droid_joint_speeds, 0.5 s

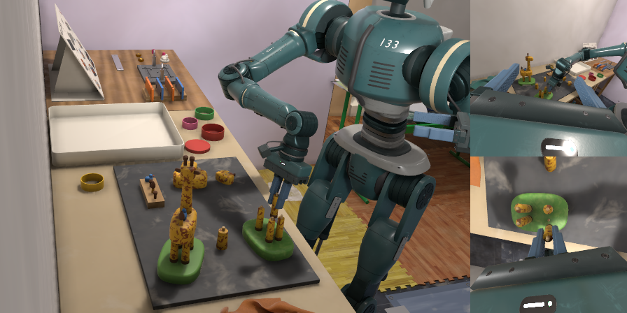R joints 65 9 -86 96 -128 90 83, 421 41 110, 24 1 -97, 5 -100 0, 16. L joints -16 33 57 134 -56 79 -44, 299 296 403, 56 -83 -7, -83 -54 -13, 110. Torso joints 462. Base. Camera 1291 849 845, -59 -66 -46, -78 63 9

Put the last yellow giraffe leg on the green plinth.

[-0.01, -0.03, -0.02, -0.13, -0.02, -0.06, -0.07, 1.00, 0.00, 0.00, 0.00, 0.00, 0.00, 0.00, 0.00, 0.00, 0.000, 0.000, 0.000, 0.000]
